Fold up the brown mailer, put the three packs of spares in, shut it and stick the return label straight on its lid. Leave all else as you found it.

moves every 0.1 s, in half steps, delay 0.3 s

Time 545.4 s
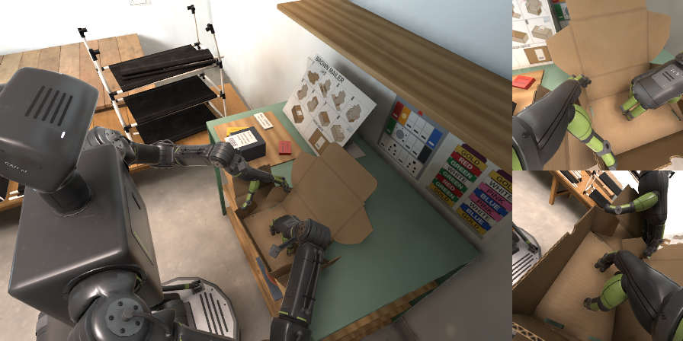C547 R519701358500600501454499589067t515506625i524589626m506587625r490541565l479539558e507666269 L507687386519586453412493452096t516536607i521371608m505370609r487369605l470376584e414675429

L475508485497506508500r502503502
L477510486495504509500
L480510489496504505500m497501500r503504503
L489510494499502502500m496501501
L497514497503500492500m495501501r504505503
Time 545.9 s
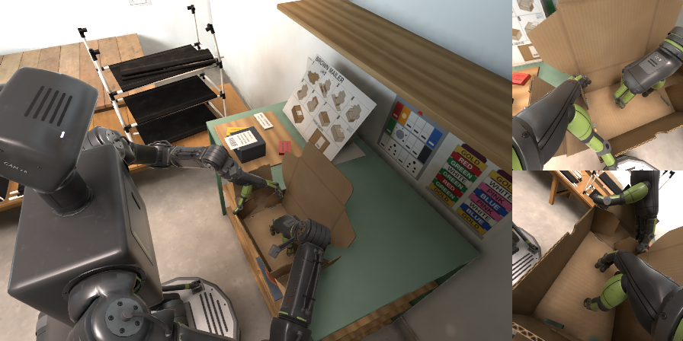C547 R519701358500600501454499589067t515506625i524589626m506587625r490541565l479539558e507666269 L500688381514586452410491457096t516536607i521371608m506370608r486368604l470376584e411676429

L499522497506500481500r504505503
L501522492508492482500m494501500
L509514484505476491500r505504503
L520508479501464496500t498498501m494500500
L527508477499460497500t497498502r506504502
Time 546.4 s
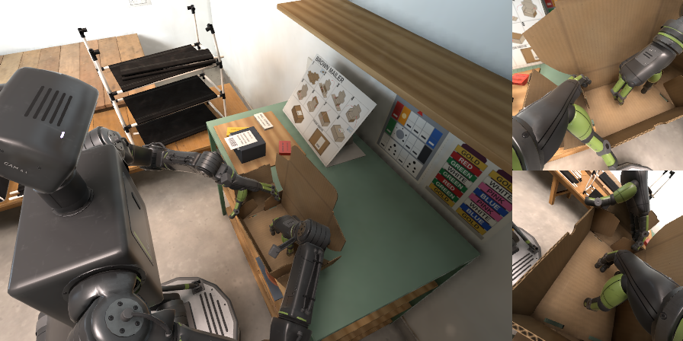C547 R519701358500600501454499589067t515506625i523589626m506587625r490541565l479539558e507666269 L498691380523587456410501457096t516536606i521371608m506371609r486370605l470376584e405677429

L530508480500460500500m494499500r507504502
L531508483502460501500t496497503
L523508487503468499500t496497503m494498499
L513510492r507503501
Lt497497502m494497498r508503501
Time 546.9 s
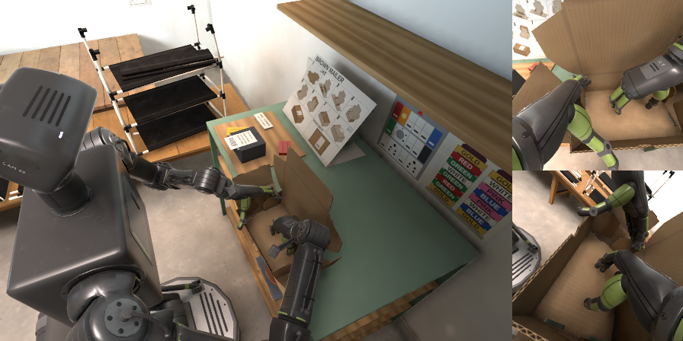C547 R519701358501600501454499589067t515506625i523589626m506587625r490541565l479539558e507666269 L504691375536587466430501429096t516537606i521371608m505373611r486371606l470376584e413688411

hold
Lm494496497
L509512499503490497500r508503501
L515512494503480497500
L515512494505480497500t498497502m493496497r509504501
Lr509504502
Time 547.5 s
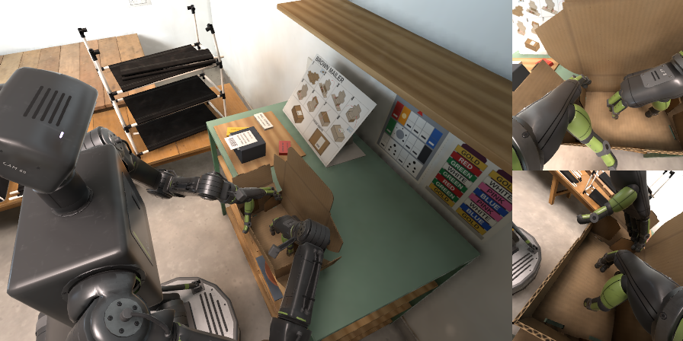C547 R519701358500600501454499589068t515506625i523589626m506587625r490541565l479539558e507666269 L505691374538587467434501425096t515536607i521371608m505372610r486370605l470376584e415689407

R502498494 Lm492495497
R502464494t500501500i500498500m500497500e516476501 L504508501t499497502r509505503
R503430497t500511500i500493500m500491500r500500499
R503412497502502501500t501524498i500487499m500486498r500500497l500501498 Lt501499501r508506503
R499412491505504504500t502535493i499482498m500482496l501500497 Lm491498498r508507503
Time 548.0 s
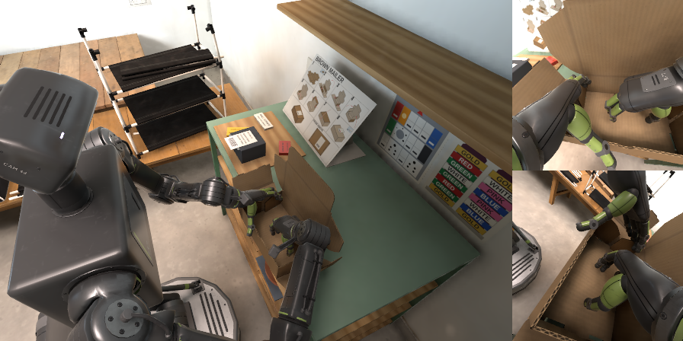C547 R519700357500600500454500589068t515506625i523589626m506589625r490541565l479539558e507666269 L507691373541587472441502419096t513536607i521371608m506371609r487369604l470376584e418691403

R500414487505504504500t500501500i500496500m501497501r500500502l500500502 Lt501500500m490498498r508507504
R503412480504504501500t499489502i501501501r500500502l500500502 Lm490498498
R506410468498502499500t499483503m500506502l500500502 Lt501501499m490498498r509507504
R513418454500502500500r500500501l500500501 Lr509508504
R523434438509502505500
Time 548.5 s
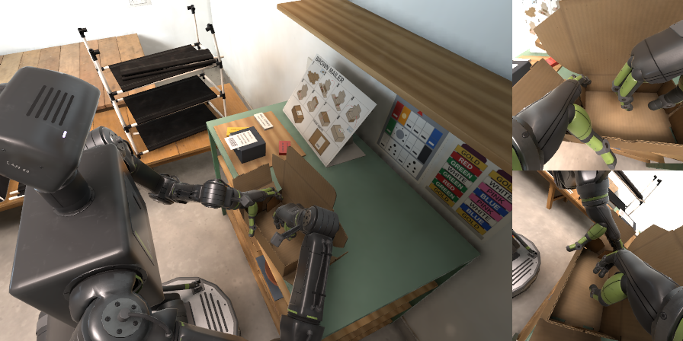C547 R520680356499600502456498590024t516533621i523573625m506571623r491540563l479539557e512658268 L507692374542587474442504419096t514534608i521371608m505370609r487369604l470376584e417691402

R532452424518502510500 Lm489498498
R539468414525504513500 Lt500501499r509508504
R539482414529506514500
R538492418531506515500 Lr509509505
R532504428532506513500 Lt501500500m488498498
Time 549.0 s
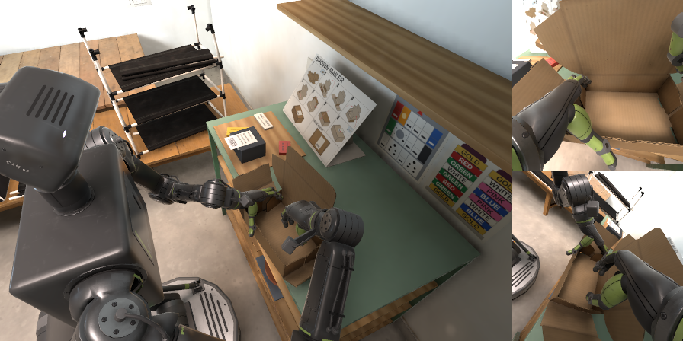C547 R525661342496600509458490590045t515517624i524577626m506577625r491541566l478539559e514651258 L507692374542587474442504419096t515535607i521371608m505370609r487369604l470376584e417691402

R527518437530508512500
R523524444530510512500
R522526446530510512500 Lr509510505
R519528449530510510500 Lm488498499r510510505
R517532455530508510500 Lt500500501
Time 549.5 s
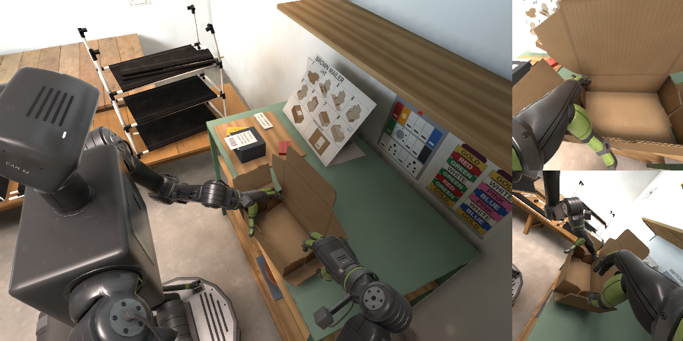C547 R535660322486592537466460585045t515517624i524577626m506577625r491541566l478539559e503656239 L508692374542587474442504419096t515536607i521371608m505371609r487369605l470376584e417691402

R512540464532506511500
R509548473532506511500 Lm487499498r510510505
R505538485523504508500
R499518496e493508502
R497502501 Lr510511505
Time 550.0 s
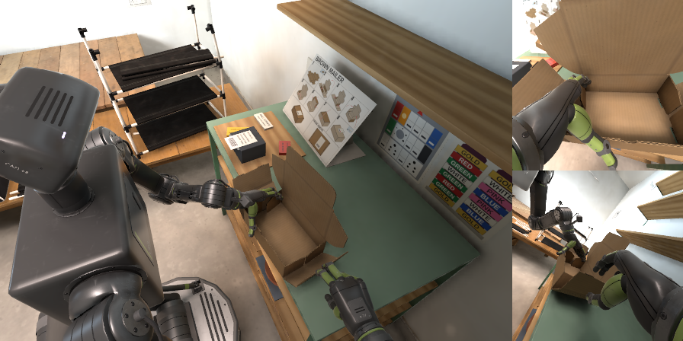C547 R540667310481575564478433571045t515517624i524577626m506577625r491541566l478539560e493664233 L508692374542587474442504419096t515536607i521371608m505370610r487369605l470376584e417691403

hold
Lt500500499r511511505
Lm487498497
hold
R497496501 Lt500499500
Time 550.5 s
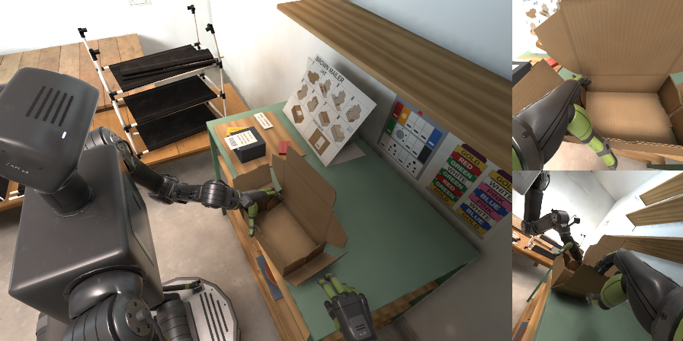C547 R541672308480567571482426565045t515517624i524577626m506577625r491541566l478539559e490668234 L508692374542587474442504419096t515536607i521371608m505371610r487370605l470376584e417691403

Lm486498497
Lt500498501
Lm486497497r511511506
hold
R503504505502500501500 Lr512512506
R518530523504494501500 Lt499499501
R527550539508488503500
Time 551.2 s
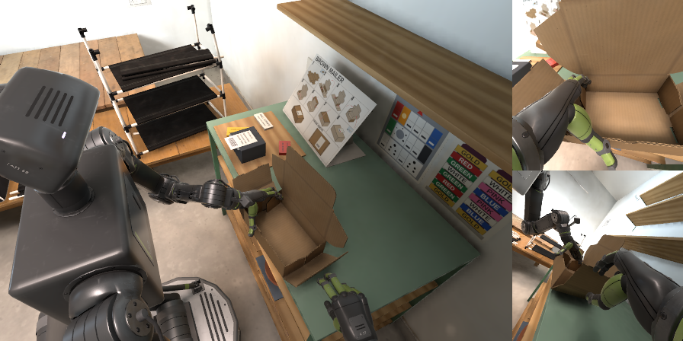C547 R541672308480567571482426565045t515517624i524577626m506577625r491541566l478539559e490667234 L508692374542587474442504419096t515536606i521371608m505371609r487370605l470376584e417691403

R510532546509490503500 Lt499499501
R487504544508496503500 Lt500499501m485497497
R468484551506498500500
R463478561504496499500
R463480568502490501500i500503500 Lr513513505
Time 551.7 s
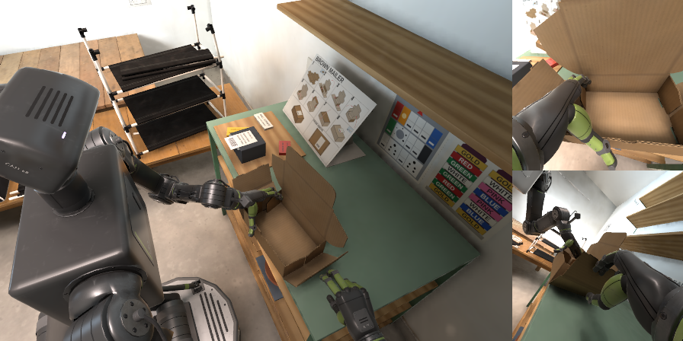C547 R544679316474562574480422559045t515517624i524577626m506577625r491541566l478539560e495671245 L508692374542587474442504419096t515535607i521371608m505371609r487370605l470376584e418691402

R461490573496484499500i500506500e513504530 Lr514514506
R460498575484480492500i501508500m501504501e523492531 L503504492496502499500m488504501r516515507
R462506570473478487500i501509501m501505502e532484532 Lt503498502m490511505r515510504
R472516554470480484500e533480528 Lm492514507r509504500
R483526532468486483500i500500501m500501500 Lt501500500m504505503r497494498
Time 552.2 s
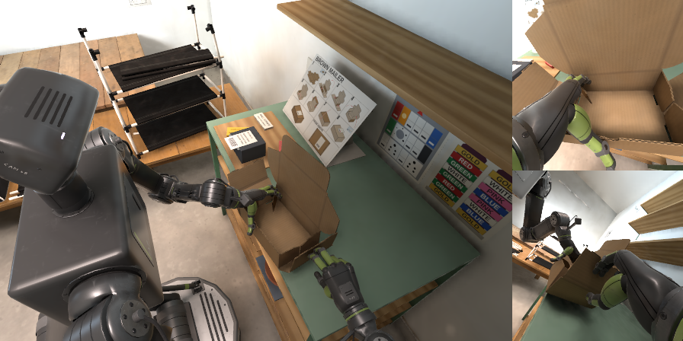C547 R536675330468561573475421556042t515516624i523573625m506574624r491541566l478539560e496673251 L507692375542587474442504418096t513536606i521371608m500358601r488378609l470376584e417691403

R489526520468492481500i500497500 Lt500501499m506503502r493488494
R492522512468498481500m500499499 Lm506502502
R493516508466500480500 Lr495490494
R494514506467500479500 Lm503501502r498493497
R496512505467500479500 Lm503500501r499496498
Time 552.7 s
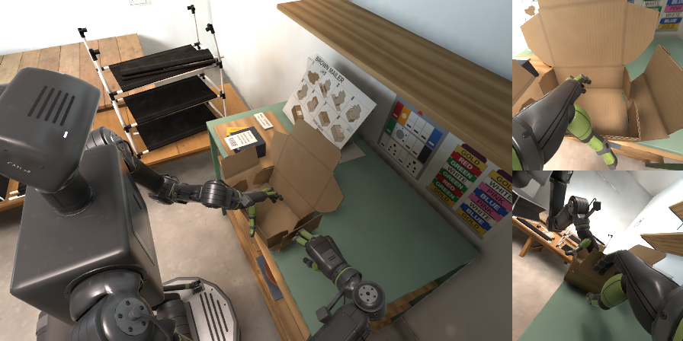C547 R531681340470581550458442569047t515516624i524579626m506578625r491541566l478539560e502669256 L508693374542587473442503419096t515535607i521371608m498369607r493381611l469375584e417691402

R497510503468500481500m500500501
R496508505468500481500
R494508504468500481500t500501500i500499500
R494508504466500480500t500506499i499496499m500497499r500500499l500500499
R496510505466500480500t501512498i499493499m500495498r500500497l501500497
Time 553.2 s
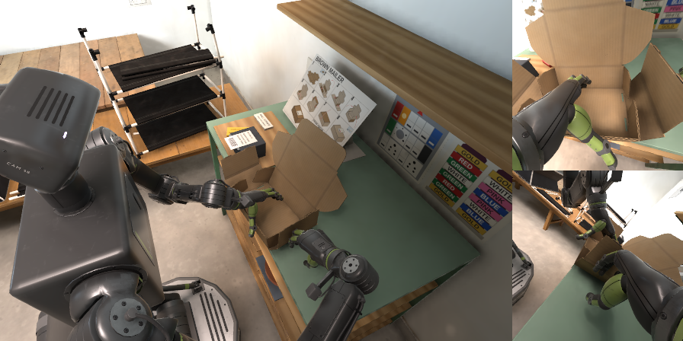C547 R531686341486596523450473582046t515516624i524577626m506577625r491541566l478539560e506663257 L508692374542587473442503419096t515535607i521371608m504370609r488370605l469375584e417691402

R496510507469500479500t501515498i499492499m500493498
R494508506472500482500t500497501i500502501m500501501r500500501l500500501
R494504504483500488500i501504501l500500502
R497500501493500496500m500505502
Rm500503501l500500501
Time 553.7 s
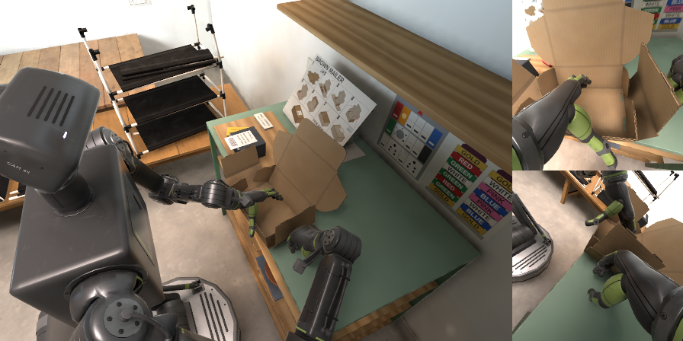C547 R531690341506599491449511585027t516529623i523570625m506571624r491540563l479539557e512657263 L508692374542587473442503419096t515535607i521371608m504370609r488370605l469375584e417691402

Rm500503500
R503492497502500501500t500497500i500502500 L498490499
R521470482507500504500m500502499 L497460501e526492504
R538442468512500508500i500502500 L497434508500504500500e541484509
R532416473518500510500m500500499 L497430528500514500500e529478533
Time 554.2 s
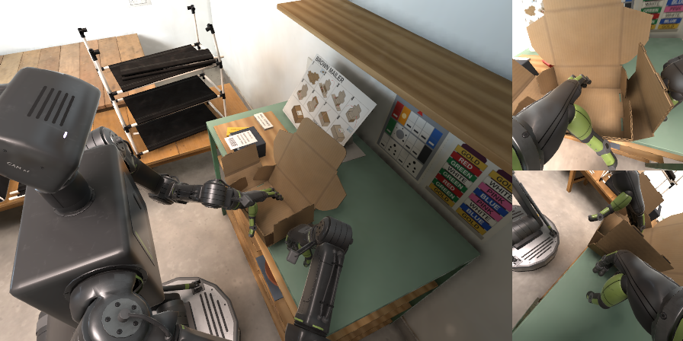C547 R530690341509598485449518584042t515519624i524575626m506576626r491541566l479539559e512657264 L508692374542587473442503419096t515535607i521371608m504370609r488370605l469375584e417691402

R516400489522500511500t500493500i500507500m500505500 L497444554499524502500
R499396510520500511500t500488500i500512500m500511500 L495460572499530502500
R485406531516500509500 L493470578500534500500
R467438563507500504500 L493474580500536500500
R455472586498500499500 L495476572498532499500
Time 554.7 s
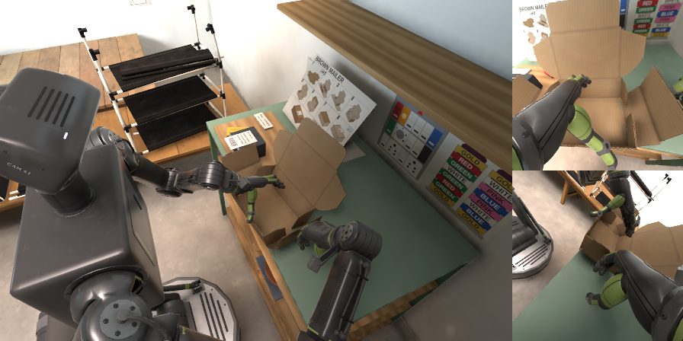C547 R537674336502600498448503586048t515515624i524578626m507579625r491541566l479539560e514651261 L507679379539587469434503425096t515535607i521371608m504370609r488370605l469375584e423687409

R448488599492500497500e511486575 L496484543498520499500
R448492601493500496500
R449500597495500496500 L498498499
R449514591497500497500
R455542578
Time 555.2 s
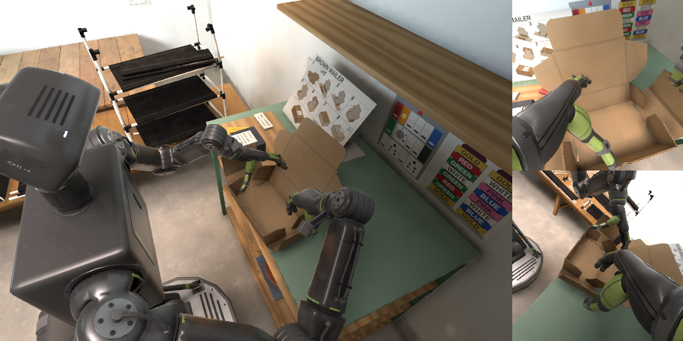C547 R528660354499600502448498586069t515505624i524589626m507589625r491541566l479539560e518647274 L506673397529587459416502445096t515535607i521371608m504370609r488370605l469375584e414678426

R461572561
R468588546501500498500
R475590536 L499498496
R484588522
R491588509
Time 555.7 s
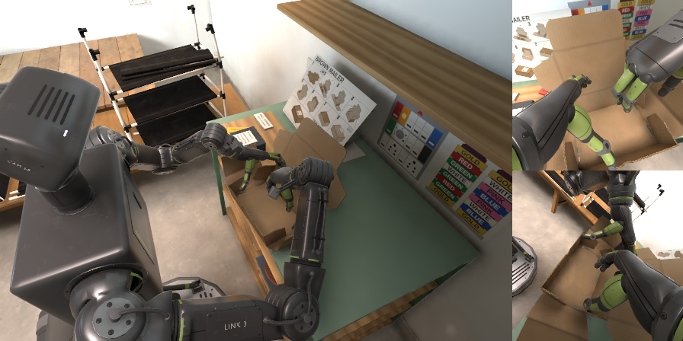C547 R516669377500600498448502586069t515504624i524589626m507589625r491541566l479539560e515649292 L506673398529587459416502446096t515535607i521371608m504370609r488370605l469375584e414678426

R492584504
R493578502
R496558501
R498534499
R499514497
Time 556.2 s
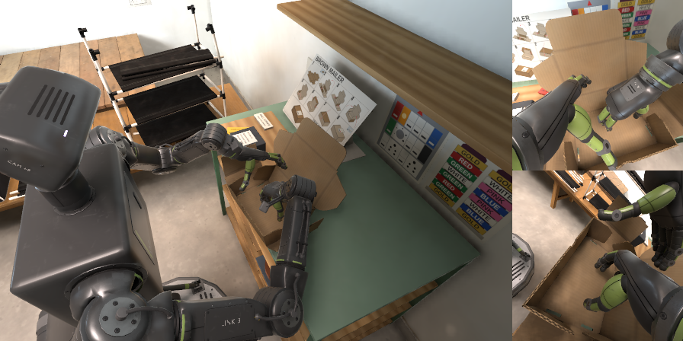C547 R512695383501600498448502586069t515504624i524589626m507589625r491541566l479539560e507661294 L506673397528587459416502446096t515535607i521371608m504370609r488370605l469375584e414678426

R500512494i499502500
R503512486498502499500m500502501
R506510475496504499500 L501498498
R508510463496506499500 L501498492500504500500
R510510451494506498500m500496501 L503498484500506500500
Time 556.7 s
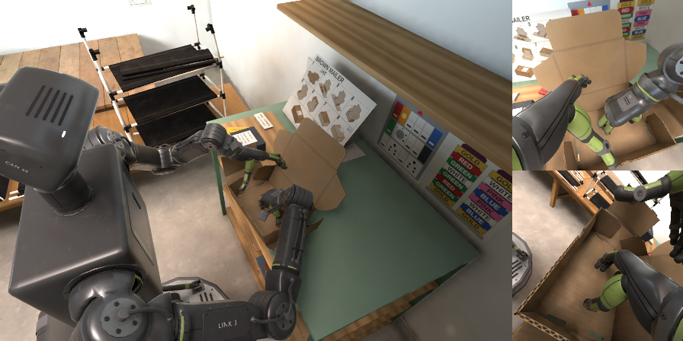C547 R512701384500600500449500586069t515504624i524588625m506589625r491541566l479539560e506663293 L506673397529587459416502446096t515535607i521371608m504370609r488370605l469375584e414678426

R513510443494506498500m500493501 L504500480500508500500
R516510440494508500500m500490501 L504500480500508500500
R516510440494510500500m501489501e505500447 L504498482500506500500
R516510440494508500500t500503500m501496501 L504498482501506498500
R514510444494508498500t500510500i500496500m500494500r499500499l500500498 L503500480501508498500
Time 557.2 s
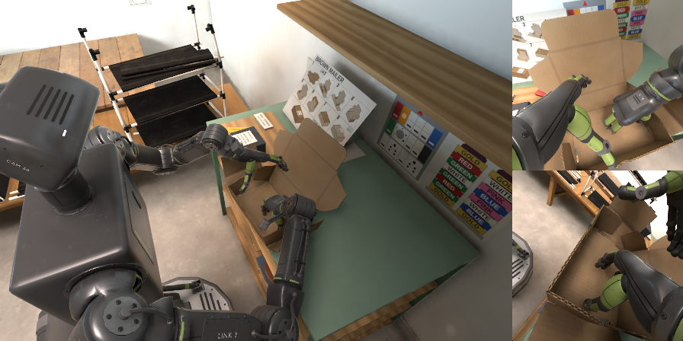C547 R514701376501600501452500588074t515504624i523591625m506597625r491541566l479539560e507665285 L506673395527587458414502449096t515535607i521371608m504370609r488370605l469375584e415678425

R513510449494508500500t501517499i500492500m500491500r499500497l501500497 L503500480500508500500
R510510457494506500500t501516499i500491500m500488500 L504500482500506500500
R505512466t502505500i500493500m500490500r500500497l501501497 L503500484500506500500
R504514476t500496501i500496500r500500497
R501516485t500491501i500498500m500497500l501501498
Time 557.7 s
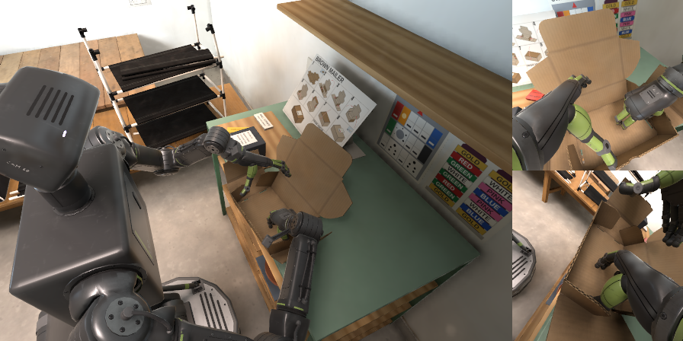C547 R517701363501600501459499591061t514515624i523588625m506593625r490540564l479539558e507665272 L507673390524586456411502455096t515535607i521371608m504370609r488370605l469375584e417679424

Rt500489501i500499500r500500497l500500498 L501498498
Rt500498500i500492500m500499500r500501498l500501498
R501516490t500497500i500493500r500501499l500501500
Rr500501501l500500502
Rt500496500i500494500r500500502
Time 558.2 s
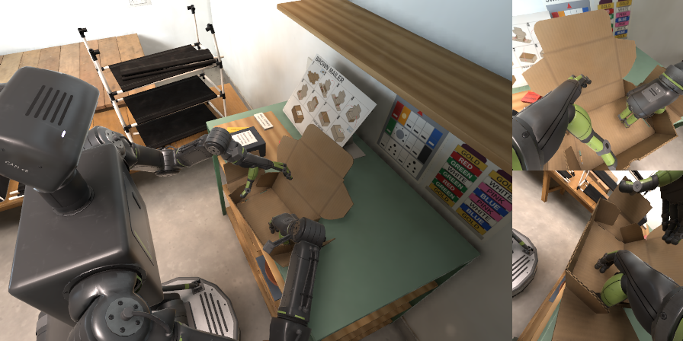C547 R518701360500600501460500592049t515521624i523586625m506584624r490541559l479541553e507665269 L508674389523586455410502457096t515535607i521371608m504370609r488370605l469375584e418679424

Rm500501501r500500503l500499502
Rr500499503l501499502
Rt500496501 L499498496
Rl501500502
Rr500500501
Rt500495501r500500501l500500501
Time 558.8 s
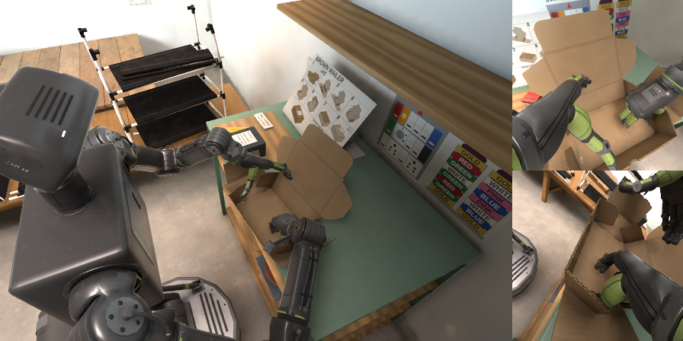C547 R518701360500600501460499592050t516520623i524586625m507584625r490541563l479539557e507665269 L508674389523586455410502457096t515535607i521371608m504370609r488370605l469375584e418679424

hold
R494514500r500500501 L494498511500498500500
R484508516i500496500 L482500530502492501500
R480496523 L473502542502488501500
R482480522 L472500546500488500500
R487474532498494499500t500492500i500507501m500504501r500500501l500500501 L472500546500488500500
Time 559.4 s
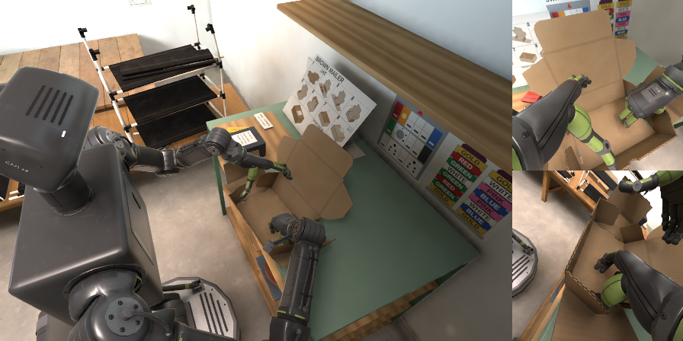C547 R518701361501600500460500592050t515517624i523582625m506583625r490540564l479539558e507665271 L507674390524586456410502456096t515535607i521371608m504370609r488370605l469375584e415679425

R492482550500484500500t500489500i500509501m500505500 L470500545501488498500
R493500553500480500500i500507500r500500501l500500501 L479500533500492500500e463490515
R494516542501484498500 L491500514500496500500
R498524525501490498500
R499524508500496500500 L499498496
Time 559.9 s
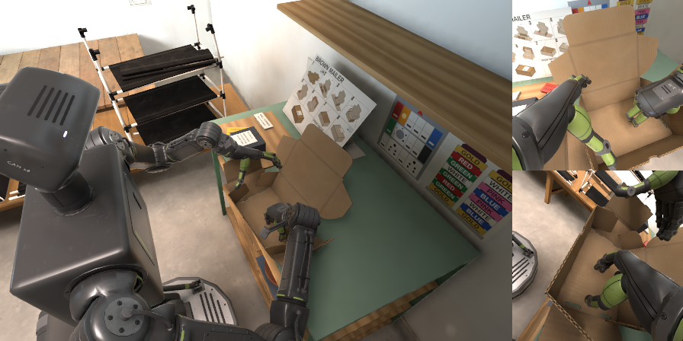C547 R515698369500600499455501590062t515509625i524586626m506587626r490540565l479539559e509664279 L500674401528587459415503447096t515535607i521371608m504370609r488370605l469375584e406678428

R499518497
R499518496
Ri500502500m499503501
Rm499504501 L500500500
hold
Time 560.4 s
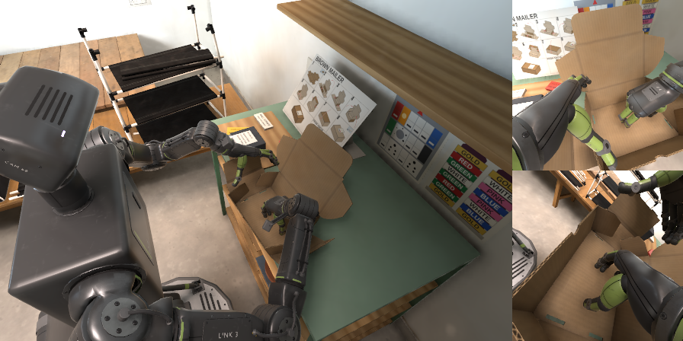C547 R514701376500600500448500585068t515504625i524588625m507587625r490540566l478539559e508663287 L499674403529586459416503445096t515535607i521371608m504370609r488370605l469375584e404677429

Ri500503501m499505502
Rm499506502
Ri500504501 L500500500
Ri500504500m499507501
L501500503
Ri500504499
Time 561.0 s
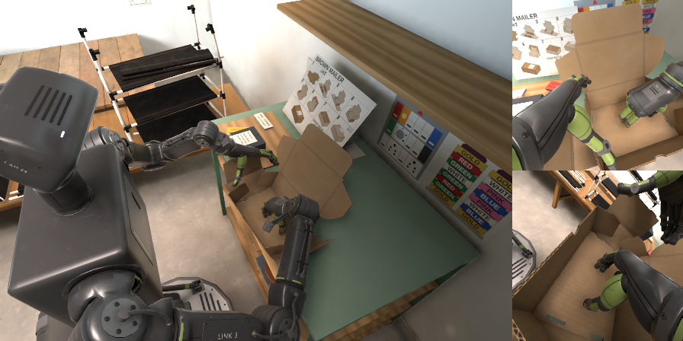C547 R514701376500600501448499585068t515504625i524588626m506587625r490540566l478539559e508664287 L499674403529587459416503445096t515535607i521371608m504370609r488370605l469375584e404677429

Rm500506501
Ri500505499m500506501 L500502500
L499520502499500502500
Rm500507502 L499536502499500504500
Ri500499500 L499544502497500503500
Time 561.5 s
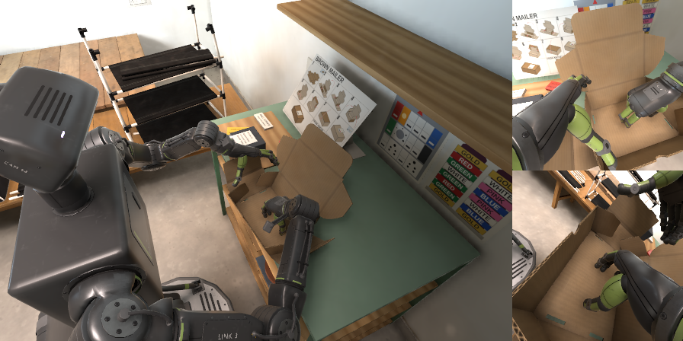C547 R514701376500600501448499585070t515504625i524591625m506588625r490540566l478539559e508664287 L499675403529587459416503445096t515535607i521371608m504370609r488370605l469375584e404677429

Ri500497500m499508502 L501540504497500503500
Rt499501499 L501534504496500507500
Rm499509502 L500524500495502509500
Rt499501500i500498501 L500518500495502509500
Rm500510502 L497512495495502509500
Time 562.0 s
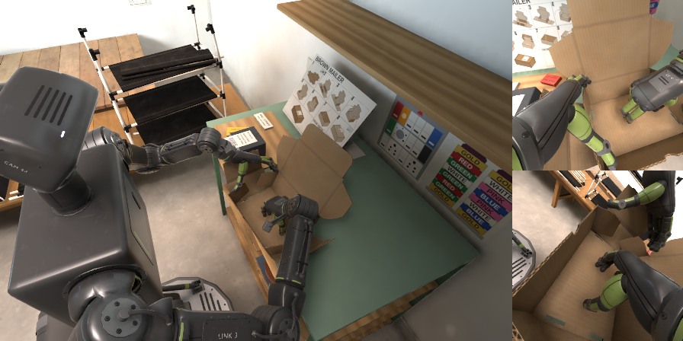C547 R514701376501600501448499585071t515503625i524591625m506588624r490540566l478539559e508664287 L499684404526586457416499446096t515535607i521371608m504370609r488370605l469375584e400678427

Rt500500501i500497501 L488508485498504506500m499501500
L477504475499506502500
Rm499511502 L466506474496508505500r501502502
Rt501500500 L465510478493508508500
L477510486496506505500m497501500r502504503
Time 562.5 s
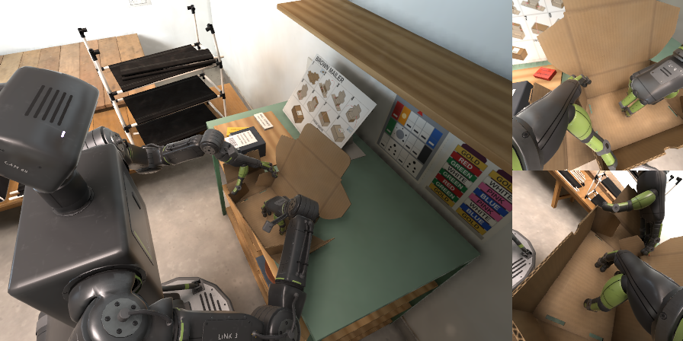C547 R514701376500600501448499585070t515505625i524591626m506588625r490540566l478539559e508664286 L497688402520587454415492448096t515535607i521371608m505370609r487368604l469375584e400679427

Ri499496500 L490512492501502498500m496501501
Rm500511502 L497518497506500487500r503505503
L497522495511498480500m495501501
L503518491507488485500r504505503
Rm500511502 L511512485502476494500m495501501
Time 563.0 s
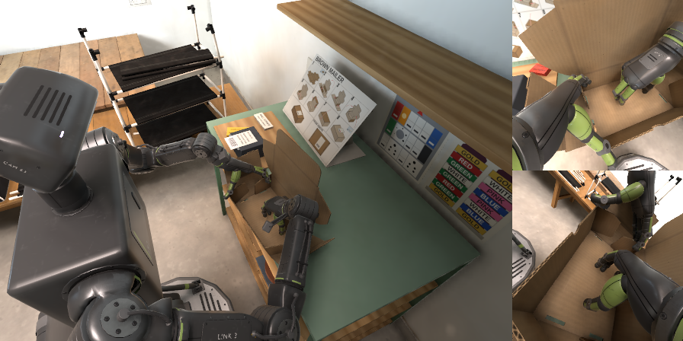C547 R514701376500600501448499586069t515505625i524589626m506589625r490540566l478539559e508664287 L492689398519586454413493451096t515535607i521371608m506371609r486368604l469375584e394678427

L520510484501470498500r505504502
Ri501500500 L525510483501468498500t497498502m495500500r506504502
Rm500512502 L527510484503468499500t497497502
L523510487503470499500t496497503
Ri500502500 L516510490503480497500m495499499r506503502
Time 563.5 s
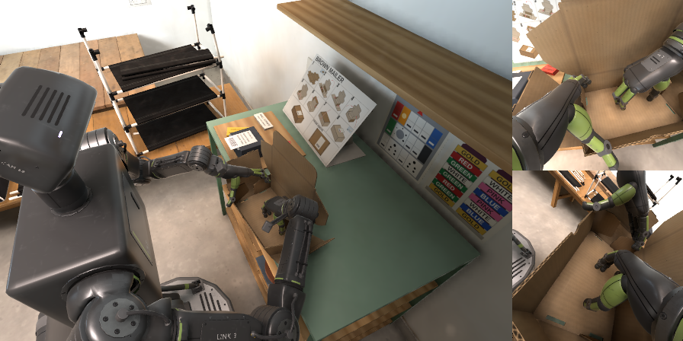C547 R514701376501600501448499586068t515505625i523587626m506589625r490540566l478539559e508664286 L494691395534586463424502436096t517537606i521371608m505372610r486371605l469375584e394686415

Rm501512501 L509512497t497497503m495498498r507503502
L504512499503496497500t497497502
Lt497497502r507503501
Lm494497498r507503501
L507514498503494497500
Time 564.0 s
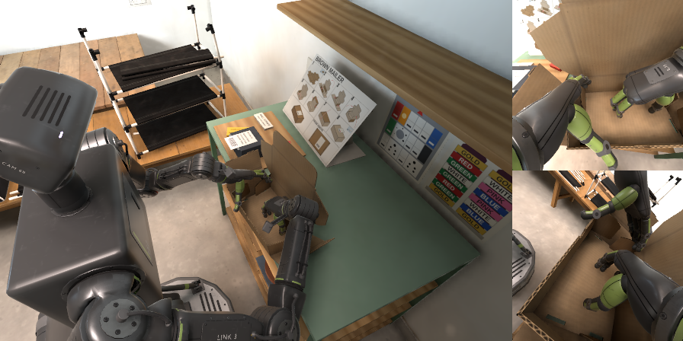C547 R514700376501600501448499586069t515505625i524589626m506589626r490540566l478539559e508664286 L497691394537587467432501426096t515536607i521371608m505372610r486370606l469375584e399690409

Rm500511501 L515516494503480497500r508503501
L520518490504470495500m494497497
L518518491506478496500
Lt498496502m493496497
hold
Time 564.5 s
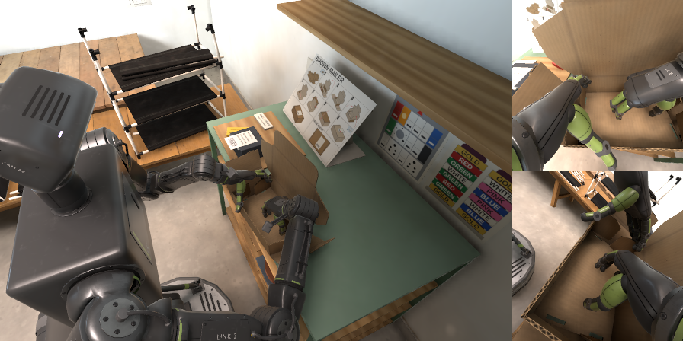C547 R514701376501600501449499586070t515505625i524589626m506590625r490540566l478539559e508664286 L498691393540586469438500422096t515536607i521371608m505372610r487370605l469375584e401691406

Lt498496503m492497499
Rm501509501 Lm491497499r508505503
Lm491498499
L502510507500502500500
R499510497 L497510508500506500500t499495503r508506503
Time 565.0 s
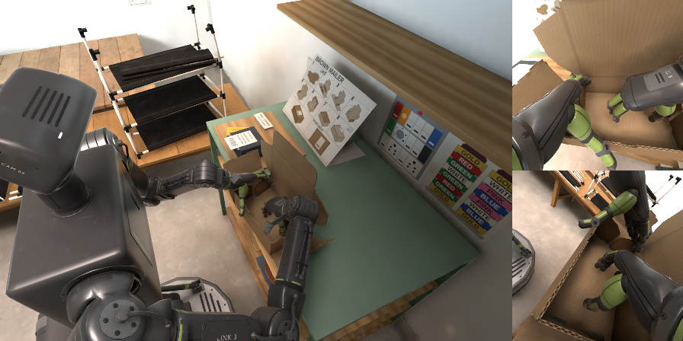C547 R514701376501600501449499586070t515505625i524589626m506591625r490540566l478539559e508664286 L500691392542587473442503418096t514536606i521371608m506370609r487369604l469375584e403693402

R499480497 Lr508506504
R499446497t500505500i500494500m500497501 Lt499495503m490499499r508507504
R501418498500502500500t500510500i500489500m500491499 L501508504
R503414492502504501500t500510500i500489500 Lt498496503m489500499
R502414488505506504500t500503500i500496500m500489499 Lr508508504
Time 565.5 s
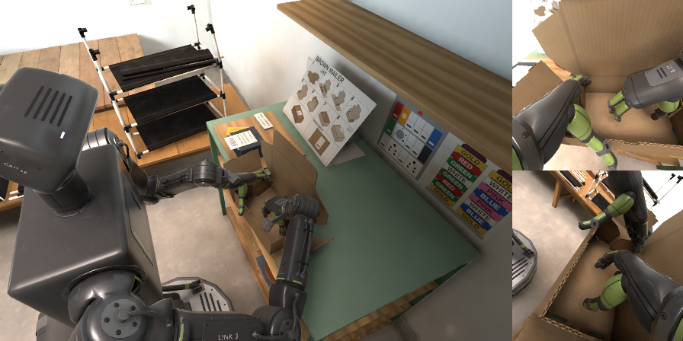C547 R514698375501600499448501586074t515505625i524589626m507598626r490540566l478539559e508663286 L499692392542587473440504420096t515536607i521371608m506369609r487368604l469375584e402692403

R503414484505506504500t500502500i500497500m500489500
R504412476t499502500i500499500m500495500 Lm489501500r508509505
R508412463498502499500m500496500
R521430444505502504500i500498500 Lr508510505
R535452427514502509500t501508499i500495499m500494499r500500498l501500499 Lt498497502m488502500
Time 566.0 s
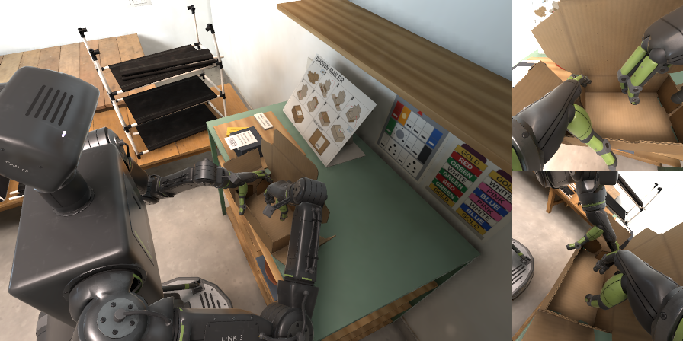C547 R515673372499600503452497588049t515514625i524578626m507580625r490540566l478539559e514654284 L500692393542587473440504420096t515535608i521371608m505369608r487368604l469375584e402692403

R545470416521502513500t501504499i500498499m500498499r499500500l501500500 Lr509510506
R548478413527504515500t500499500i500502500m499500500r500500501 Lr509510506
R547490416528506516500m500502500l500500501 Lt498497502r509511506
R543500422529506514500e472522419 Lm488502500
R535512432529508514500t500499500
